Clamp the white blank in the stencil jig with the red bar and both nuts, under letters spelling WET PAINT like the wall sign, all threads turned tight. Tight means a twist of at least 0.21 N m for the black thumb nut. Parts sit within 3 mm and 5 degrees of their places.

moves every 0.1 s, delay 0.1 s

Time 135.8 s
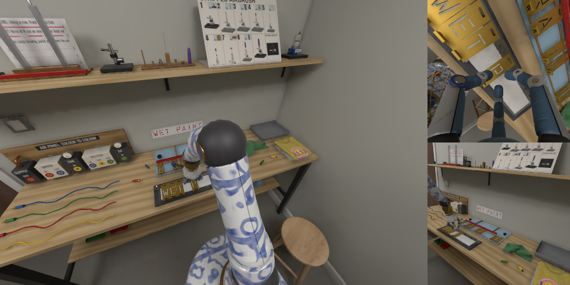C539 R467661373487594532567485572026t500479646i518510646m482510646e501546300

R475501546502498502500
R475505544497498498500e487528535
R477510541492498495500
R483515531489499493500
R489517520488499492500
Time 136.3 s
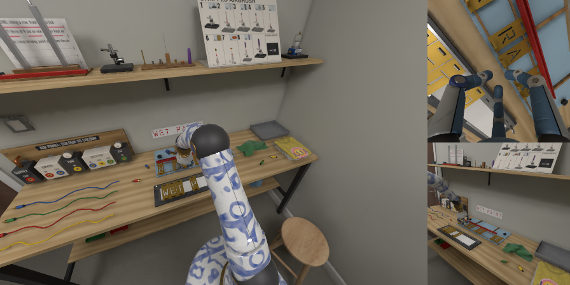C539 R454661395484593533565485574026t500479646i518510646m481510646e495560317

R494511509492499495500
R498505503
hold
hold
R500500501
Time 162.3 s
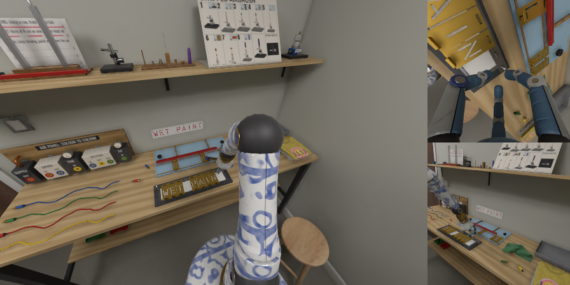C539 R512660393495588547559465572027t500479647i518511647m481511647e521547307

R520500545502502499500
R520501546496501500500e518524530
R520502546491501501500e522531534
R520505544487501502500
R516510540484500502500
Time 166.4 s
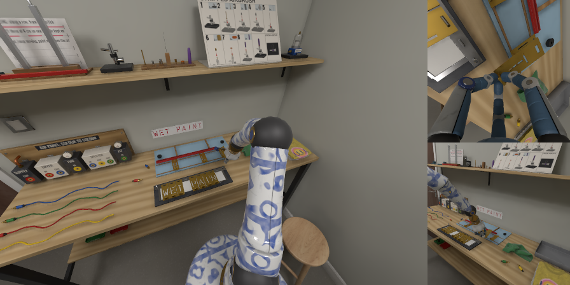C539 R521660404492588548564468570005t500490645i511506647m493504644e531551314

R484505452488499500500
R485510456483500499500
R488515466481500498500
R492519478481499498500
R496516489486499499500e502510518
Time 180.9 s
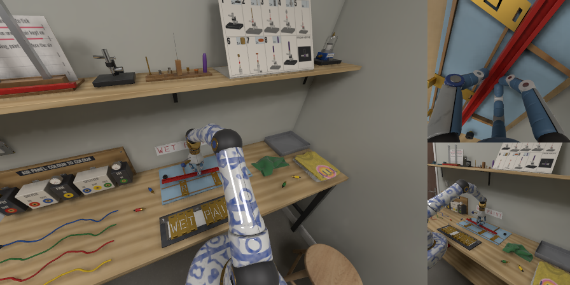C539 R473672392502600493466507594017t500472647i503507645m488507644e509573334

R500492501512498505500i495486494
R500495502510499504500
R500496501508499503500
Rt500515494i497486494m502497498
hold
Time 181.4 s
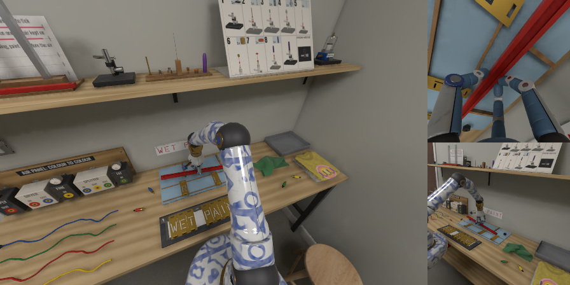C539 R472669394494599515463484592017t500471647i502506645m488506644e512563327

hold
R500498500501500498500i498485495m501498499
R499496500502500496500
R499496500502500494500
R499496500502500494500
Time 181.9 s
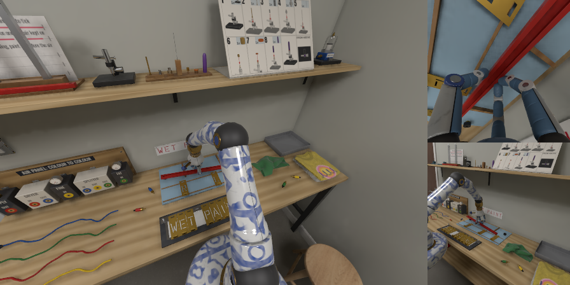C539 R472669394497599516463484591017t500471647i502506645m488506643e510562326

R500496500502500494500
R499496499502500495500
R499497499501500496500
R500498499501500498500
Ri496486494m499498500
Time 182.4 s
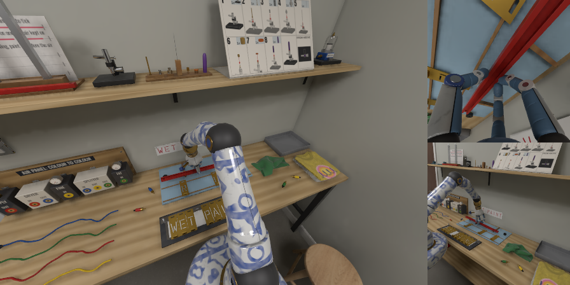C539 R472667394507598520462485591017t500471647i504506646m488506643e505562324

hold
hold
R500499500500501500500
R501500500500503500500
R501501500500503500500
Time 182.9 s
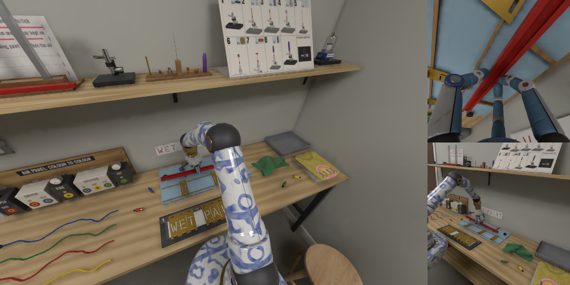C539 R472667394507598520463484591017t500471647i503506646m488506643e505562323

R500502499500503500500
R500503499
R500505500
R500505500
R500505500
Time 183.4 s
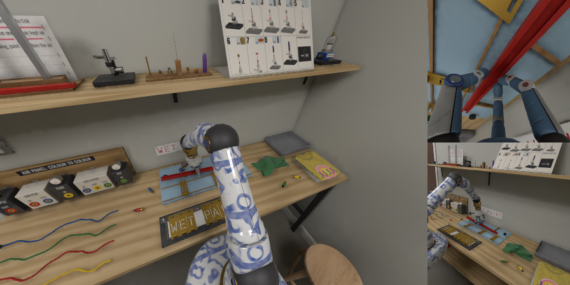C539 R472669394508598520466484593017t500471647i503506646m488506643e504563324

R500504499
R500503499
Rm499499501
R500500500
hold
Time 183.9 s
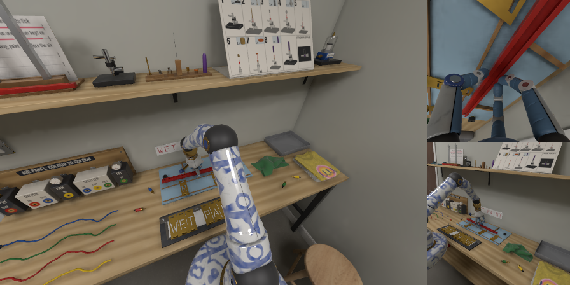C539 R472672394508598520466484593017t500471647i503506646m488506644e503564325

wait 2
R500500500499499500500
R500501501499498500500
R500501501
R500501500t500512495i494493495
Rt500504499i499496499
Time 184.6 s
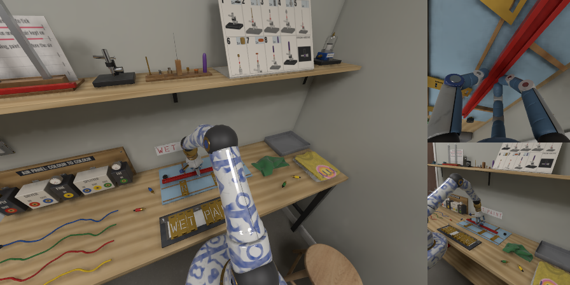C539 R472672394508598519464485592017t500471647i503506646m488506644e503564325

Rt500499500i501500500m499500500
Rt500498500i502500500m499500500
Rt500498500i503500500m498501500
Rt500498500i503501500m497501500
Rt500496500i507503501m493504501
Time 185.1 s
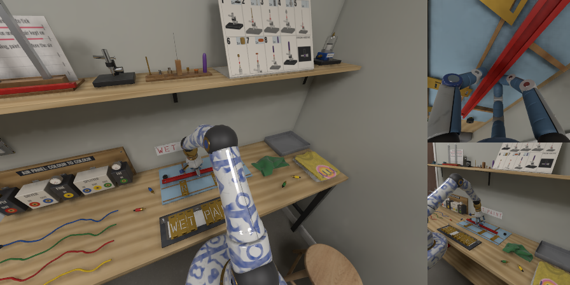C539 R472673394508598519464485592021t500468647i505507646m486507644e503565326

Rt500490499i517508501m487508502
Rt500490498i522509500m487508502
Rt500495499i518507500m491507501
Rt500502500i511504500m495504501
Rt500505500
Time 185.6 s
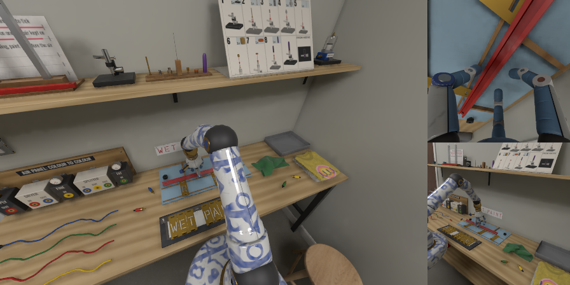C539 R472673394508598519464485592052t500457646i524515646m473515646e503565326

Rt500506500
Rt500505500
Rt500504500
hold
hold
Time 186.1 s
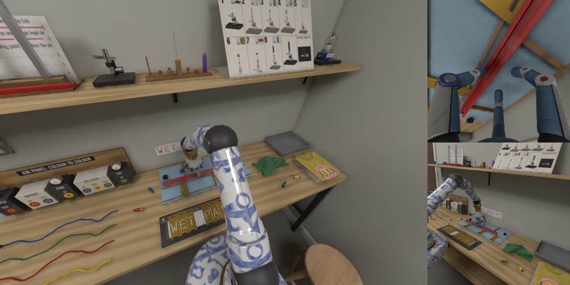C539 R472673394508598519464485592052t500465646i529517646m471516647e503565326

hold
hold
R500499501498500499500
R500498501494501499500
R501497502490501500500
R502497503486501499500
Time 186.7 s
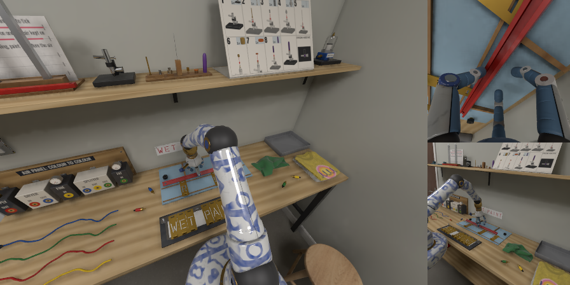C539 R472672394509599513465491593051t500466646i529517646m471516647e503566327

R501498503483501499500
R501499503483502499500
R502499503483501499500
R502500503484501499500
R501501503487501499500
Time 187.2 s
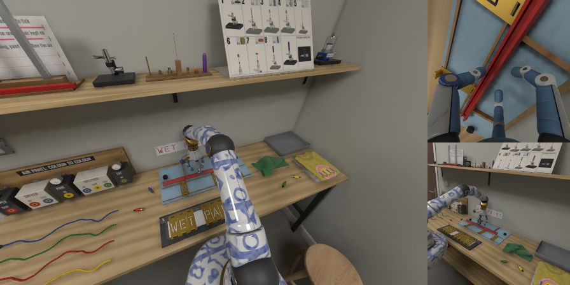C539 R473671395510598485467518593051t500466646i529517646m471516647e504581337

R500501501491501499500
R500500500
R501500500499500500500
hold
R500500500
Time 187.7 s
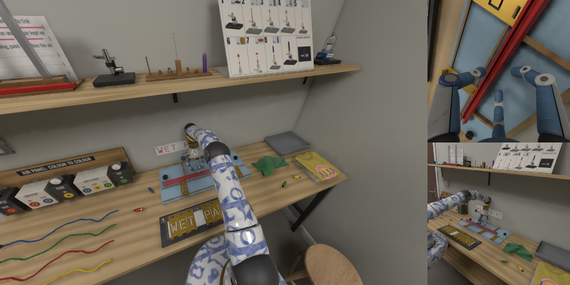C539 R474671395510595471468531590051t500466646i529517646m471516647e502592342

hold
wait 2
R500501498498500499500
R501502496496500499500
R501503496496500499500
R501503496497500499500
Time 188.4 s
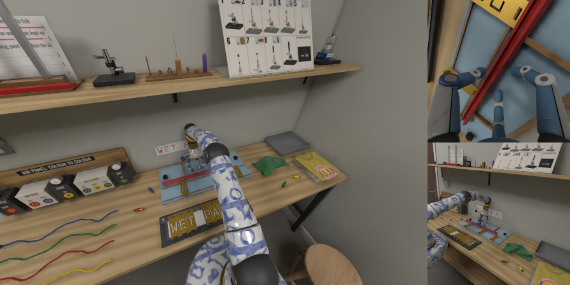C539 R474671394511594469468533589051t500466646i529517646m471516647e501594342

R500504496498500499500
R500504498498500499500
R500504499
R500503500
R500502500
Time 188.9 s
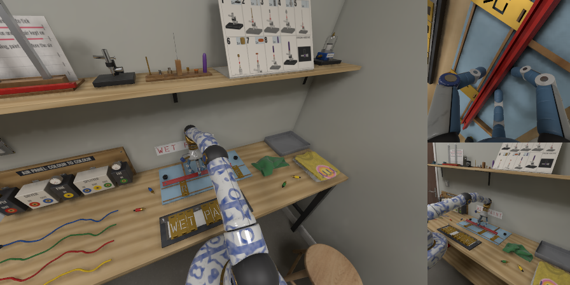C539 R474673392513593464469538587051t500466646i529517646m471516647e500598343

R500502500
R500502500
R500500500
Ri501501500m499501500
hold
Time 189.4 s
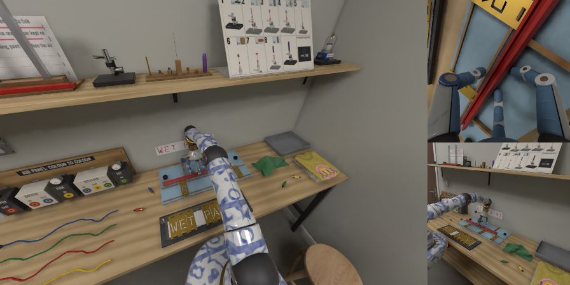C539 R474674393513593464469538587051t500466646i529516646m471516646e500598343

hold
hold
hold
Ri501501501
Rt500502500i499499500m502499500
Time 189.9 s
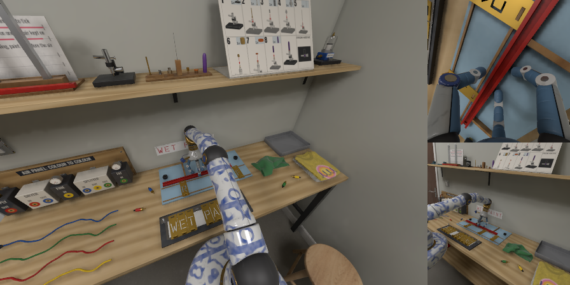C539 R474674393513593464469538587052t500466646i529517646m471517646e500598343

Rt500504500i496498500m504498500
Rt500504500i496498500
Rt500504500i496498500m504498500
Rt500504500i496498500m504498500
Rt500504500i496498500m504498500
Rt500504500i496498500m504498500
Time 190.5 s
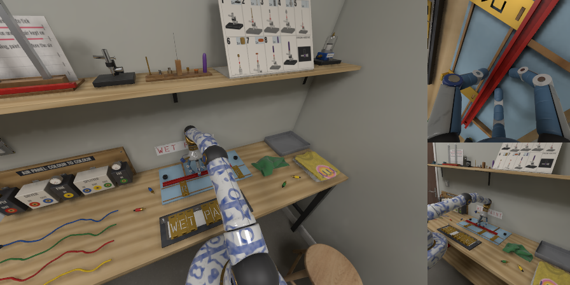C539 R474674393513593464469538587042t500471646i525515646m475514646e500598343

Rt500504500i496498500m504498500
Rt500504500i496498500m504498500
Rt500504500i496498500m504498500
Rt500504500i496498500m504497500
Rt500504500i496497500m504497500
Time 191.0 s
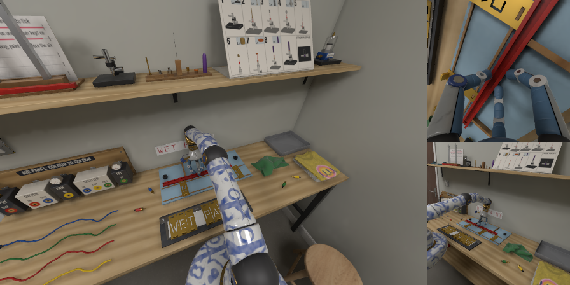C539 R474674393513593464469538587029t500478646i519512646m481512647e500598343

R501499499t500504500i496497500m504497500
Rt500504500i496497500m505497500
Rt500504501i496497500m505496500
R500500500t500504501i496497500m505496500
Rt500505500i495497500m505496499
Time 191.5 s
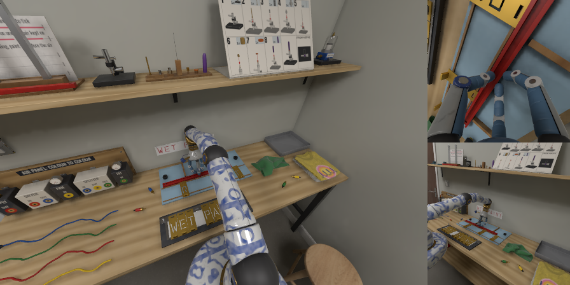C539 R474674392513593464469538587017t500484646i514509647m486509647e500598343

Rt500506500i495497500m506496499
Rt500506499i495497499m506496499
Rt500505499i495496499m505496499
Rt500505500i495496500m505496500
Rt500504500
